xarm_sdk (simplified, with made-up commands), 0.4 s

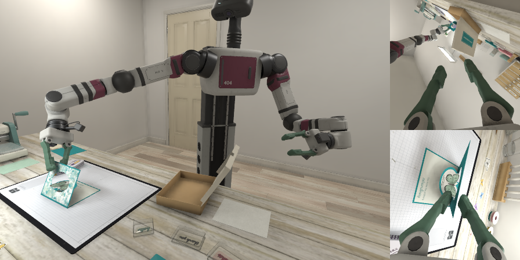R 269 -696 846, 64 8 -76, 63 -61 47, 16. L 416 56 912, -5 -100 -2, 68 -2 -73, 40. Camera 938 -440 1128, -93 27 -26, 28 96 2
right.set_servo_cartesian([269.1, -695.9, 846.5, 148.4, -26.4, 61.2])
right.set_gripper_position(136)
left.set_servo_cartesian([416.2, 56.5, 911.5, -91.9, 43.2, 175.8])
left.set_gripper_position(342)

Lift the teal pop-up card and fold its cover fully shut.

right.set_servo_cartesian([268.8, -696.3, 847.5, 148.3, -26.4, 61.2])
right.set_gripper_position(0)
left.set_servo_cartesian([415.8, 56.5, 912.1, -91.9, 43.3, 175.7])
